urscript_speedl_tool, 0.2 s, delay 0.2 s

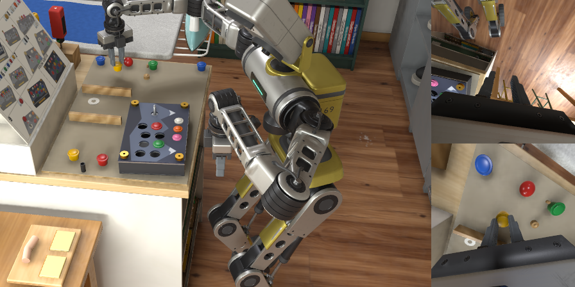R -302 1134 1758, -1 100 0, 82 1 58, 23. L 50 1055 1144, 0 100 0, 2 0 -100, 34. Base. Camera 2071, 2 65 76, 100 -4 0

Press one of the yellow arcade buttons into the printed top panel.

speedl(in_tool([-0.256, -0.048, -0.060, 0.00, 0.00, 0.00]), a=5) # right
rq_move(229) # right
speedl(in_tool([0.000, 0.000, 0.000, 0.00, 0.00, 0.00]), a=5) # left
rq_move(176) # left
set_base([0.000, 0.000, 0.00])
